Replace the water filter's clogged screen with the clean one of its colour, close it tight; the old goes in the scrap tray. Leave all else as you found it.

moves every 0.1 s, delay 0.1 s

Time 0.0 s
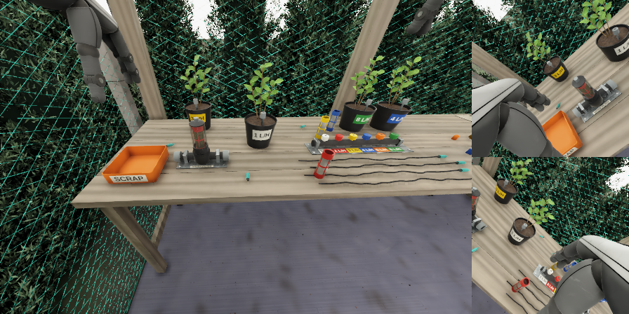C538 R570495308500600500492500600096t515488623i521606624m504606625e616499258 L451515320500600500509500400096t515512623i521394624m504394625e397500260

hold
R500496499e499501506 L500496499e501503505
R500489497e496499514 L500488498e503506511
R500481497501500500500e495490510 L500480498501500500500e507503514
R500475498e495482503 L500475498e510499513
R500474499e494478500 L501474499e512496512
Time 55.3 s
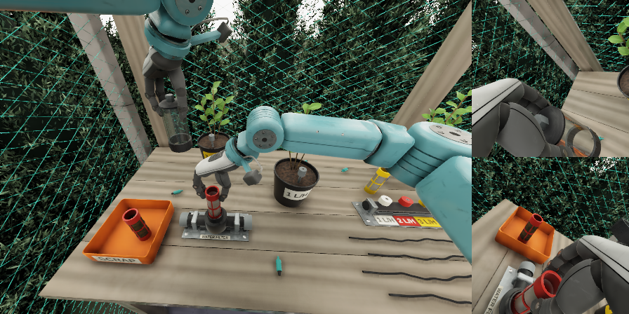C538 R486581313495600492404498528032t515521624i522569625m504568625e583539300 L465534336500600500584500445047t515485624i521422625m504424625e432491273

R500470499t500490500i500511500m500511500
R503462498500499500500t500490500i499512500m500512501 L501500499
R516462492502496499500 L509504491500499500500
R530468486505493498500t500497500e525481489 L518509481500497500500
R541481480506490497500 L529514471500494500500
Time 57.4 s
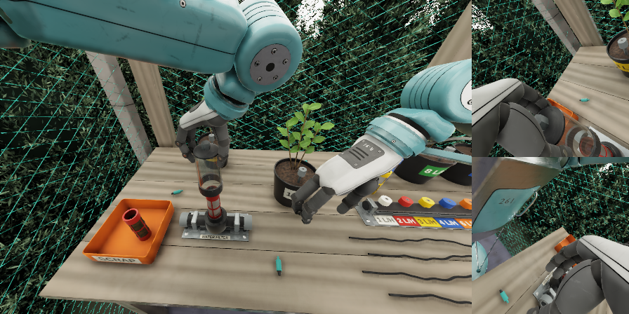C538 R541561288500600500402500482058t515510625i521583626m504583626e625536268 L486550313500600500591500459047t515485624i521422625m504424625e444490273

L501516498
L500520499
L500526500
L500530500
L500532500
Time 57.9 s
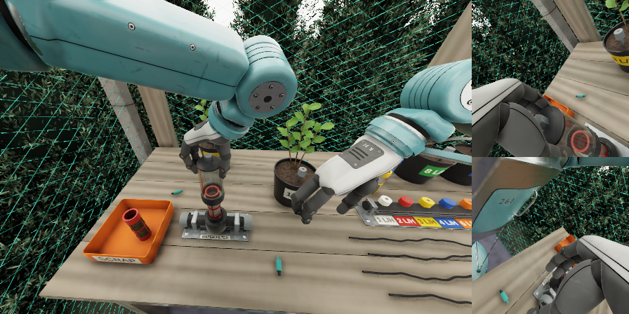C538 R541561288500600500402500482058t515510625i521583626m504583626e625536268 L487559313500600500591500459047t515485624i521422625m504424625e445494276

L500531500e501517512
L500528500e499518512
L500523500e499516510
L500517500e499515509
L500513499e499512507
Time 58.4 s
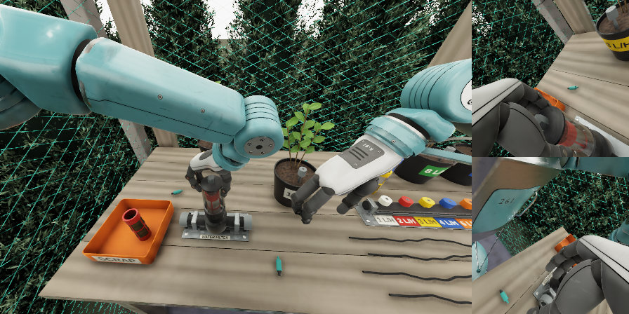C538 R541560287500600500402500482058t515510625i521583626m504583626e625536268 L487575312500600500591500459047t515485624i521422625m504424625e445502282

L500507499
hold
L501502500
hold
L501502500499504500500
L501502500499522500500
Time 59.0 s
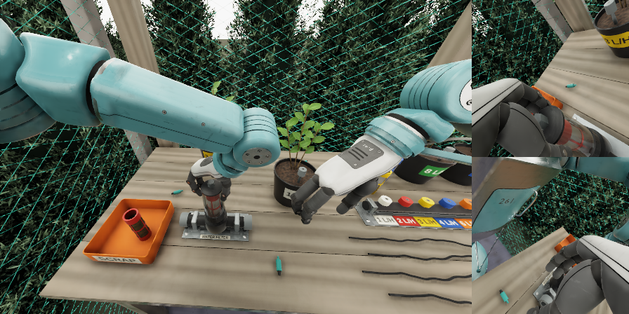C538 R541561288500600500402500482058t515510625i521583626m504583626e625536268 L487578313500600501591500459047t515484624i521421625m504423626e445505284

L500502501500542500500
L500502501500553500500
L500502502500556500500e455497492
L500502502500556500500
L501502501500555500500e448507489
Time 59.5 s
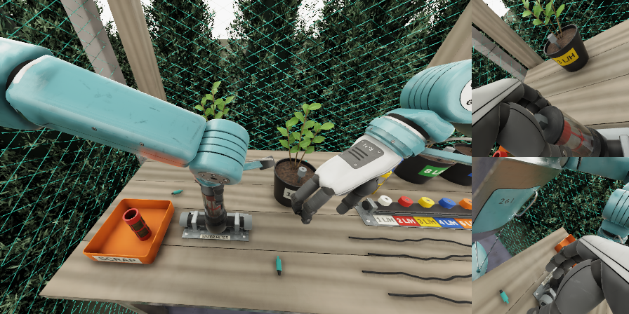C537 R541561288500600500402500482058t515510625i521583626m504583626e625537268 L486578313500600500542500409047t515484624i521422625m504423626e430503282

L501502501500555500500
L501502500500555500500e453516487
L501502500500551499500e465512487
L500502500500546499500
L500502500500542500500
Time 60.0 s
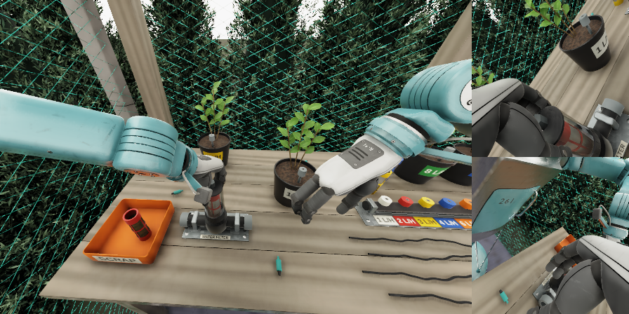C538 R541561288500600500402500482058t515510625i521583626m504583626e625537268 L487578313500600500449499414047t515484624i521422625m504423626e406509275

L501502500500539500500e489514500
L501502500500537499500
L501502500500538499500
L500502500500541500500
L500502500500545500500e513531518
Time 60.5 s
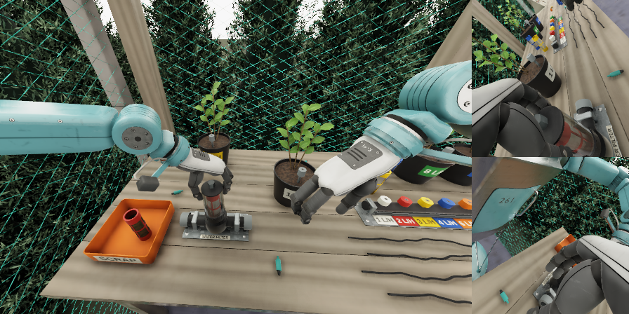C538 R541561288500600500402500482058t515510625i521583626m504583626e625537268 L486579313500600500405500469047t515484624i521422625m504423626e400519276

L500502500500550500500
L500502500499553500500
L500502500499555500500e543516523
L500502500500556500500
L500502500500556500500e551505516
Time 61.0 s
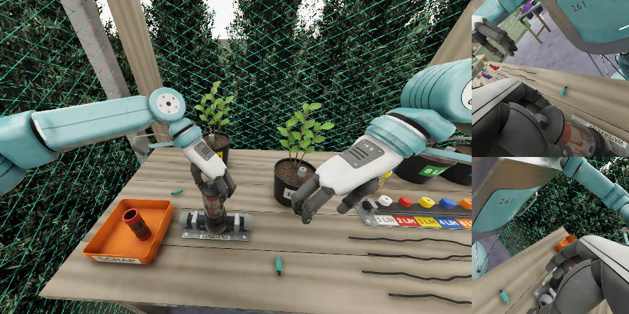C538 R541560288500600500402500482058t515510625i521583626m504583626e625536268 L487578313500600500417500556047t516484624i521422625m504423626e413532286

L499502500499553500500
L499502500499535500500t501476495m500508498
L499502500500515500500
hold
hold
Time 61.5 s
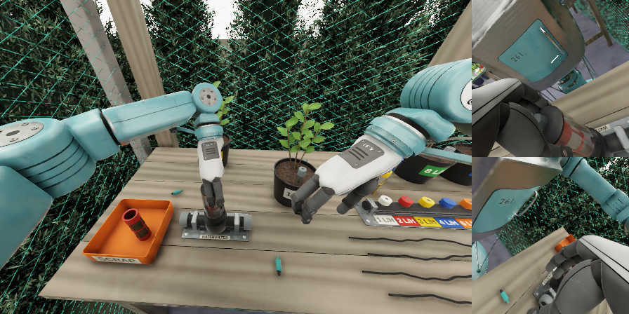C538 R541560288500600500402500482058t515510625i521583626m504583626e625536268 L487578313501600500474500597047t515484624i521422625m503423625e432534292

Lt501480496i500513498m501507498
L499502500500498500500t500493499i500505499m500503499
L499502500500494500500t500501500i500499500m500499500
L499502501499487500500t500501500m500499500e489497498
L500501501500469500500t501501500i500498500m500498500
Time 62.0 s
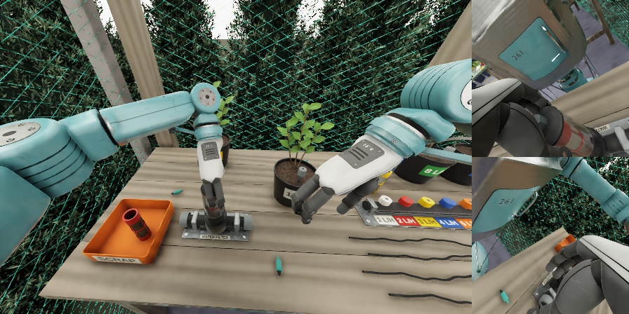C538 R541560288500600500402500482058t515510625i521583626m504583626e625536268 L487578313500600500469500595050t514486624i521420625m503422625e431534292

L500500501500451500500t501502500i500498500m500498500
L499499500500442500500t501503500i500497500m500497500e446494482
L499499500500441499500
L500498500500442499500e456482476
L501498500500445499500i500501500
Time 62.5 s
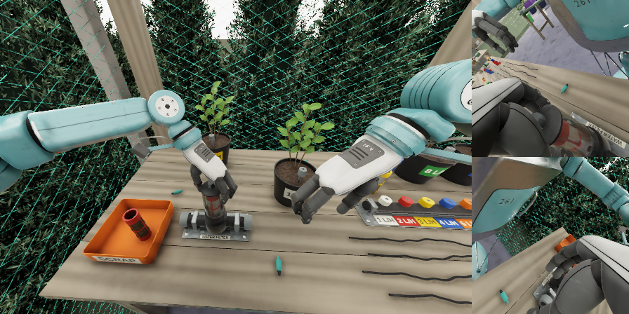C538 R541560288500600500402500482058t515510625i521583626m504583626e625536268 L486579313499600500406499533057t515489624i521417625m503418625e410531285

L501498500500451499500e479465478
L500499499501458498500t500499500m501500500e491459480
L500499499500462499500
L500499500500464499500
L500500500500465499500e512471492
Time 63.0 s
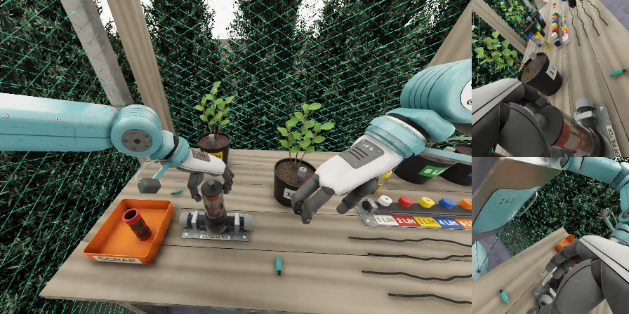C538 R541561288500600500402500482058t515510625i521583626m504583626e625536268 L486579313499600500412500453056t515489624i521418625m504418625e401513274

L501500500499465500500e509491501
L501500500499461500500e507509510
L500499501500452500500e517510516
L500499501501444500500
L501498501501441500500e549487516
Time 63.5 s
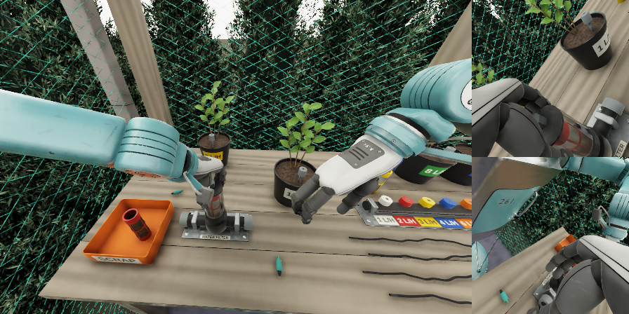C538 R541560288500600500402500482058t515510625i521583626m504583626e625537268 L486579313500600499468499405056t515488624i521418625m504418625e408509276

L501499501501440500500
L500500501500440500500e556492511
L500501500500440500500
L500500499500440501500t501500500e550500505
L501499499499448501500
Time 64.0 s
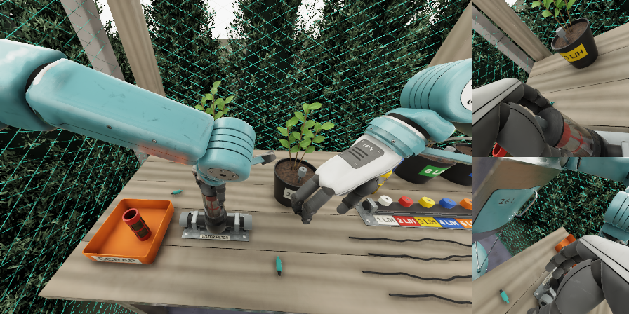C538 R541560287500600500402500482058t515510625i521583626m504583626e625536268 L486578313501600500569500428056t514489624i521418625m504418625e434505283

L501499500500470500500
L500500500500490500500
hold
hold
Lt500496500i500504500m500504500
L500501500500501500500t500495500i500505500m500505500
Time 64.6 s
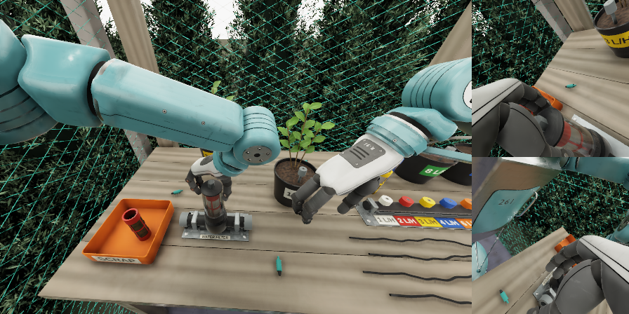C538 R541560287500600500402500482058t515510625i521583626m504583626e625536268 L487578313500600500591500459056t515489624i521418625m504418625e445506284

L500500500500502500500t500495500i500505500m500505500
L500500500500507500500t500501500i501500500m500502500e497494497
L500500500500527500500t500491499i500505499m500502499
L500500500500548500500t500482498i500511499m500505499
L500500500500558500500t501475495i499515497m500507498
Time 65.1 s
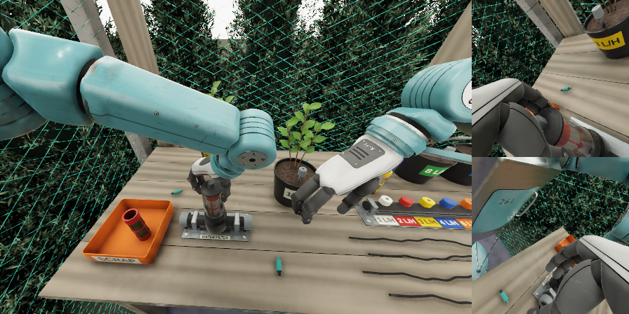C538 R541560287500600500402500482058t515510625i521583626m504583626e625536268 L486578313500600500582500443050t516487624i521421625m504422625e442504283

L500500500500560499500m500507498e447500491
L499500500500560499500t501475495i499516497m501509498
L499500500500560500500e443511486
L499500500500555500500
L499500500500551500500e461512486
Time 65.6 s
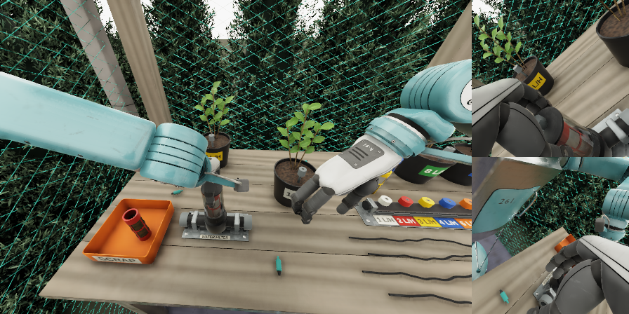C538 R541561288500600500402500482058t515510625i521583626m504583626e625536268 L487578313500600500488500401047t516485624i521423625m504423625e415506278

L499500501500546500500e473507488
L499500501500541499500
L499500501500537499500
L499500501499536500500e491522504
L500500501499537500500
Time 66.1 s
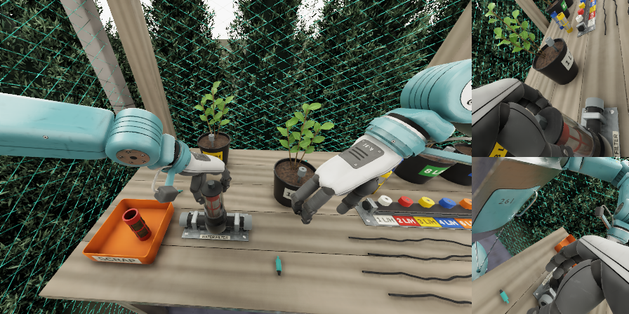C538 R541561288500600500402500482058t515510625i521583626m504583626e625536268 L487578313500600500419500441047t516484624i522422625m504423625e401512274

L500500502500539500500e499530511
L499500502500541500500t499476495
L500501501499547500500
L500501501499554500500e531525523
L500500502499558500500
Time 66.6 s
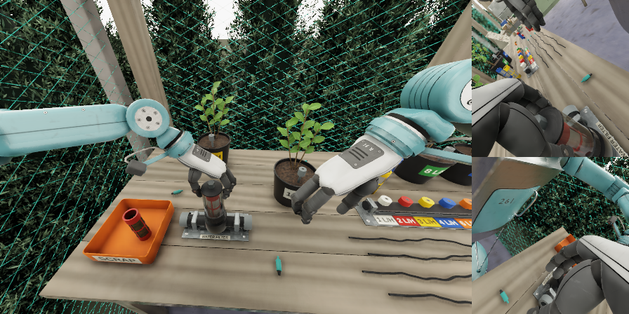C538 R541561288500600500402500482058t515510625i521583626m504583626e625536268 L486579313499600501401499512047t517484624i522422625m504423625e403528281

L500500502499560500500e552511523
L500501501499560500500
L500500501500556501500e555502514
L501500501500536501500
hold
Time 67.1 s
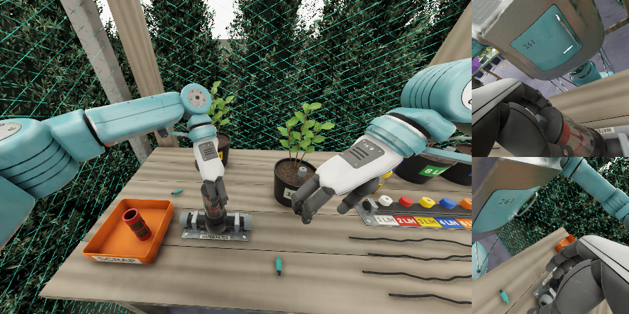C538 R541560287500600500402500482058t515510625i521583626m504583626e625536268 L486578313501600500463500593047t517484624i522422625m504423625e428533291

hold
L501500501500500501500t498476495
hold
Lt498482497i499513499m500507499
Lt499494500i500504500m500502500
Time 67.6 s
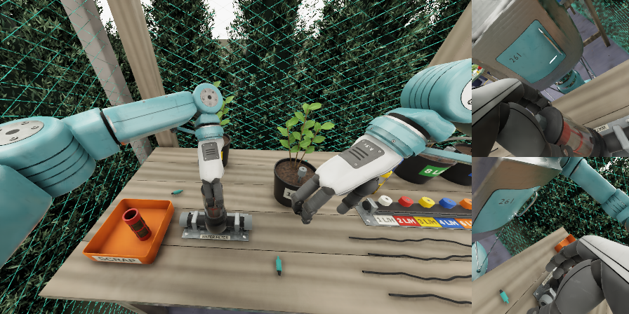C538 R541560288500600500402500482058t515510625i521583626m504583626e625536268 L486579313500600500475500597047t516484624i522422625m504423625e432533292

L501500501500498500500t500501500i500499500m500499500
L501500501500494500500t500501500
L500500501500487500500t500502500i500499500m500499500
L500500500500469500500t500502500i500499500m500498500e471498494
L500501500500451500500t500503500i500498500m500497500
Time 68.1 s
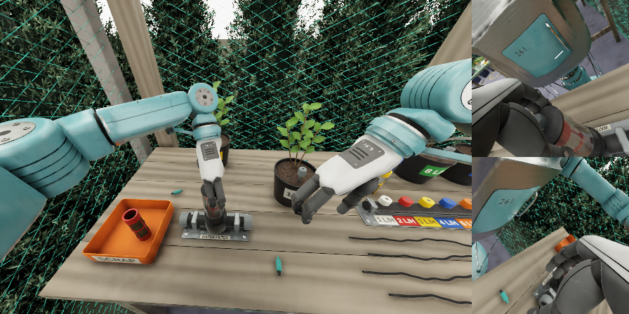C538 R541560287500600500402500482058t515510625i521583626m504583626e625536268 L487579313500600501461500592052t516487625i522419626m504420626e430534291

L499500500499442500500e448493483
L500499500499440500500m500499500
L500499499499442499500i499501500
L500499499500444499500t499500500e466475476
L500499499500451499500e481461478
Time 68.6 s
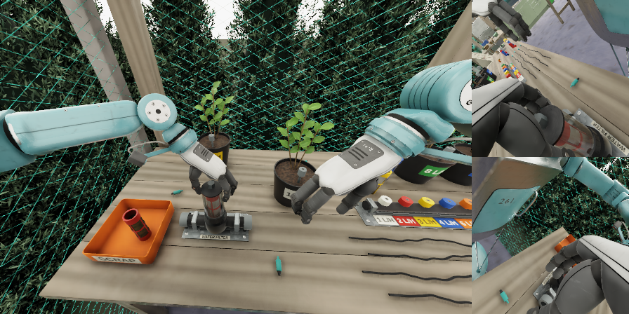C538 R541561288500600500402500482058t515510625i521583626m504583626e625536268 L486579313499600500401499514056t516489625i522418626m504418626e405529282

L501499499500458499500
L501500500500462499500
L500500500500463499500
L500500500500464499500e513470492
L500500499499465499500e509491500
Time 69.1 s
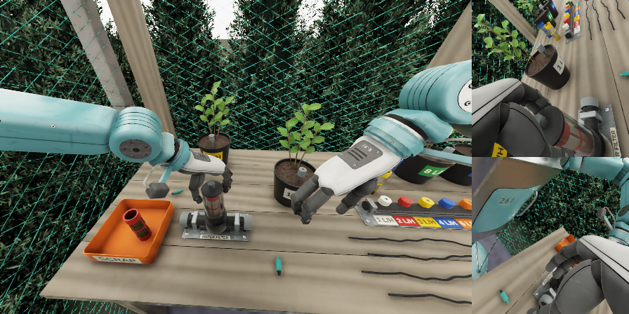C538 R541561288500600500402500482058t515510625i521583626m504583626e625537268 L486579313499600500418500442056t516489625i521419626m504418626e403509273

L500500500499462500500e506511510
L500500501500453500500e517510516
L501499501501444500500
L501499501501441500500
L501499501501440500500e555490515
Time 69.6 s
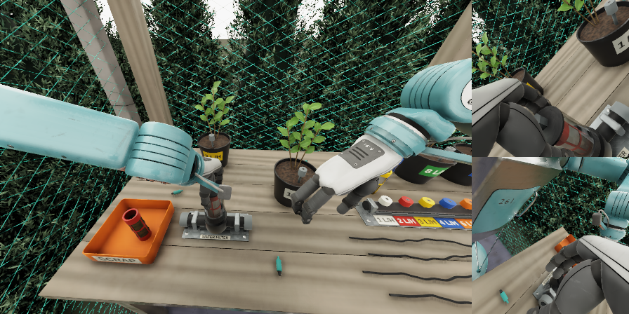C538 R541560288500600500402500482058t515510625i521583626m504583626e625536268 L487579313500600500489500401056t516489625i521419626m504418626e412508278

L500500501500440500500e557491511
L500500500500440500500
R500500500 L500500499500440500500t500499500e550501506
L500501499499448501500
L501500500500470501500
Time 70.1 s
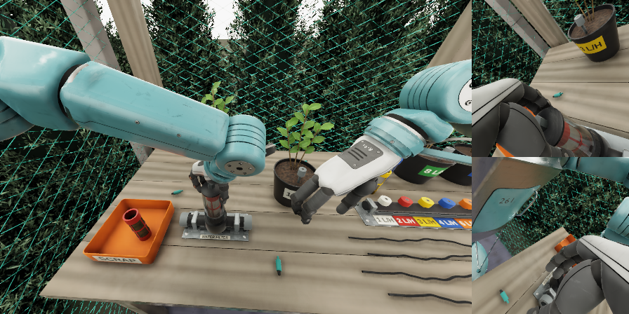C538 R541561288500600500402500482058t515510625i521583626m504583626e625537268 L486579313500600500583500444056t516489625i521419626m504418626e439506284

L500501500500490500500
hold
L500500499
Lt500496500i500504500m500504500
Lt500495500i500505500m500505500
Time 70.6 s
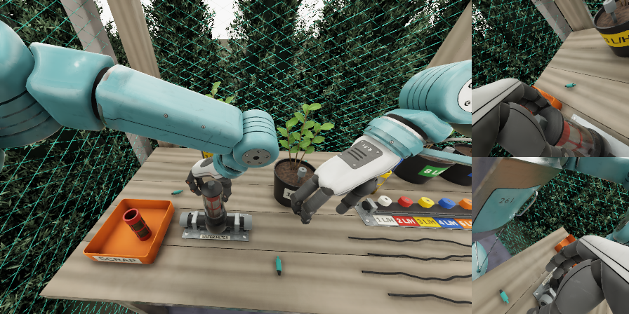C538 R541561288500600500402500482058t515510625i521583626m504583626e625537268 L486579313500600500591500459055t516488625i521419626m504418626e444507285

L500500501500501500500i500505500m500505500
L500500501500503500500t499501500i500500499m500506500
L500500500500511500500t500494499i500504499m500502499e495496498
L500500500500531500500t501484498i500510499m500504499
L500500500500550500500t501475495i499515498m501507498e465490493
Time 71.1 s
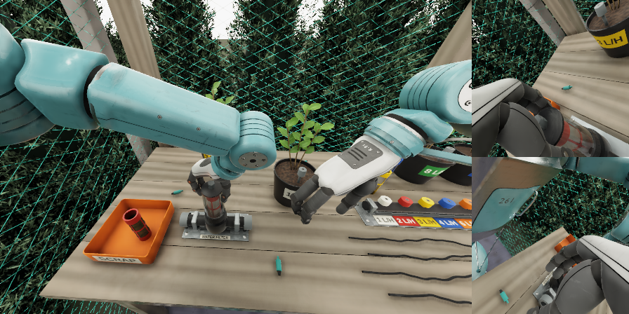C538 R541561288500600500402500482058t515510625i521583626m504583626e625537268 L486579313500600500585500448049t516486624i521422625m504423626e443506284

L500500500500559500500i499515498
L500500500500560500500t501475495i499516497m501509498e447500490
L500500500500560499500m500509498
L500500500499559499500e444512486
L500500500500555500500
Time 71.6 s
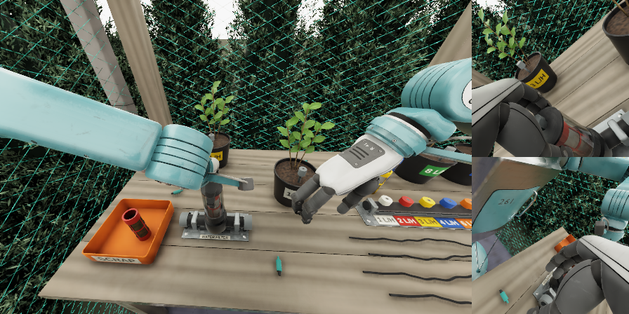C538 R541560287500600500402500482058t515510625i521583626m504583626e625536268 L487579313500600500494500400047t516485624i521422625m504423625e419505279

L500500500500551500500e463510486
L499500501500545500500
L499500501500540500500
L500500501500536500500
Re500499500 L500500501499536500500e493518504
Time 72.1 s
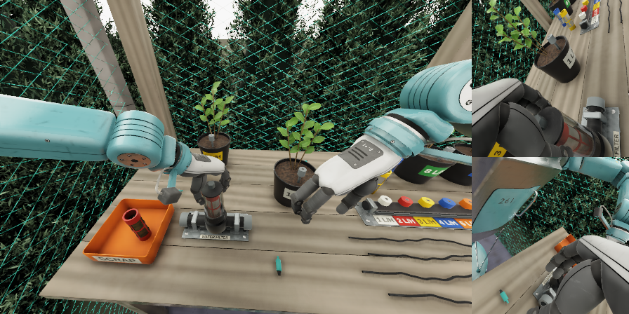C538 R541561288500600500402500482058t515510625i521583626m504583626e625537268 L487579313500600500421500439047t516485624i521422625m503424625e402512274

L500500501499537500500
L500500501500538500500
L499500501499542500500
L500500501499549501500e521528520
L500500501499555500500
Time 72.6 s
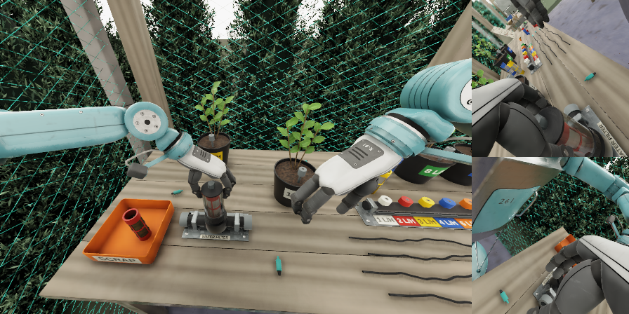C538 R541560288500600500402500482058t515510625i521583626m504583626e625536268 L486579313500600500400500506047t517485624i521422625m504424625e401526279

L500500501499559500500e545516524
L500500501500561500500t498476495i500517497
L500500501500561501500e558504518
L500500500500553501500
L500500500499531501500
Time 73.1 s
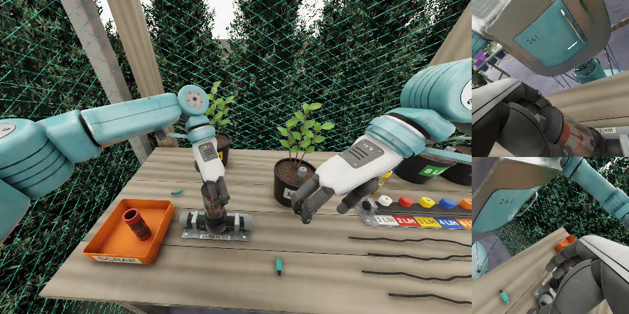C538 R541560288500600500402500482058t515510625i521583626m504583626e625536268 L487579313501600500457500590047t516484624i522422625m504423626e424533290

L500500500499511501500
hold
hold
Lt499484498i499511499m501506499
L500500501500499501500t500496500i500503500m500501500
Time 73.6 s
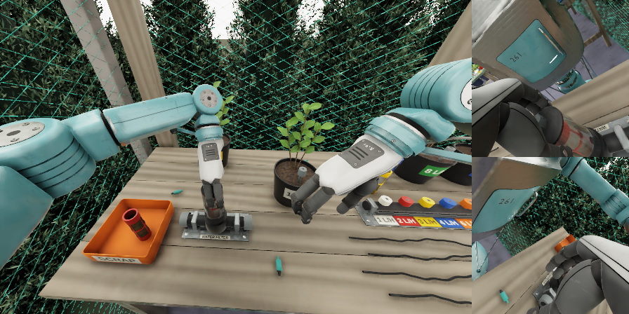C538 R541560288500600500402500482058t515510625i521583626m504583626e625536268 L486579313501600500474501597047t515484624i522422625m504423626e432534292

L500500501500495501500t500501500i500499500m500499500
L500500500501487500500t500501500i500499500m500499500
L500500500501469500500t500502500i500499500m500499500e470496494
L500500500500451500500t500502500i500498500m500498500
L500500500500442499500t501503500i500497500m500497500e446494482
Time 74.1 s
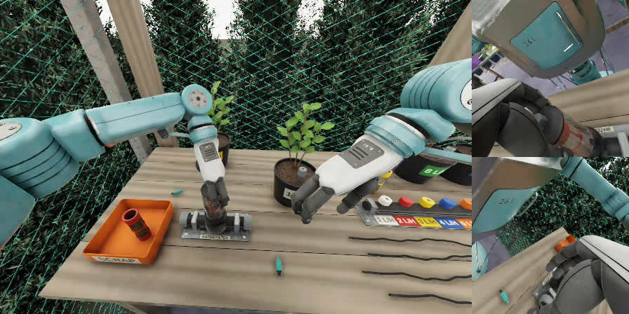C538 R541560288500600500402500482058t515510625i521583626m504583626e625536268 L487579313499600501445499583053t515487625i522419626m504420626e426533290

L500500500500441499500
L500499499499443499500t500501500i499500500e456483476
L500499499499445499500
L500500499500451499500e481465479
L500499499500458499500i500501500
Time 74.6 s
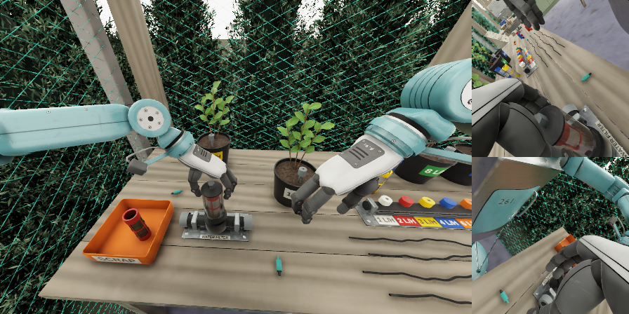C538 R541560287500600500402500482058t515510625i521583626m504583626e625536268 L487579313499600500400499494057t516489625i521417626m504418626e403526280

L500499500500462499500m500500499e504458485
L500500500500464499500t500499500
L500500499500465499500e512471492
L501500499499466500500e507493501
L501500501499463500500e505511510
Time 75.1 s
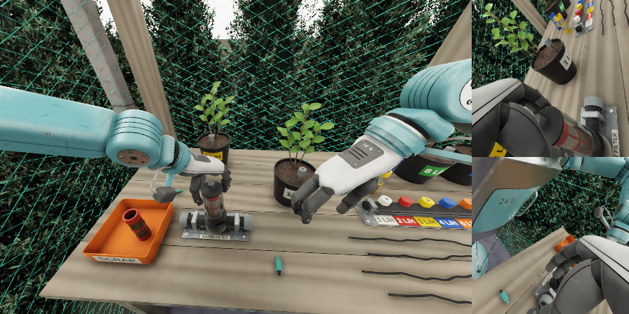C538 R541561288500600500402500482058t515510625i521583626m504583626e625536268 L486579313500600500426500433056t516488625i521418626m504418625e404506272

L500500501500454500500e515512516
L500500501501445500500
L501499501501441500500e548487516
L501499501501440500500
L500500501500440500500e556493512
